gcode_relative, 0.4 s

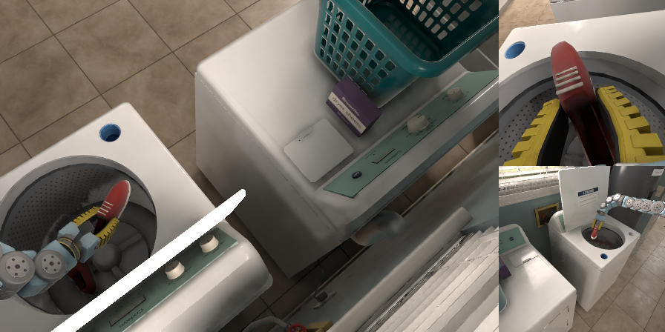R 648 20 998, -19 77 -61, 97 24 0, 34. Base. Camera 1022 -17 2139, -18 32 -93, 72 68 10

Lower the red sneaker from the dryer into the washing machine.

G91 G1 X-0.1 Y0.2 Z-29.8 A0.0 B0.0 C0.0 S25.1
